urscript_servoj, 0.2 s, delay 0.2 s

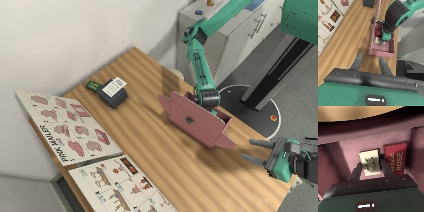R joints 44 27 -58 88 49 -95 42, 601 -163 19, 0 -3 -100, 8 -100 3, 57. L joints 80 36 -90 85 117 -50 -51, 668 54 215, 3 -71 -70, -100 -7 2, 50. Torso joints 709. Base. Camera 952 -47 770, -33 -37 -87, -68 73 -6
servoj([0.7736, 0.4761, -1.0055, 1.5274, 0.8511, -1.6526, 0.7402]) # right
rq_move(123) # right
servoj([1.3995, 0.6229, -1.5789, 1.4757, 2.0447, -0.8753, -0.8896]) # left
rq_move(138) # left
set_torso([0.709])
set_base([0.000, 0.000, 0.0000])

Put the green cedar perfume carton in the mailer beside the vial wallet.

servoj([0.7876, 0.4803, -0.9955, 1.5491, 0.8637, -1.6817, 0.7484]) # right
set_base([0.000, 0.000, -0.0001])
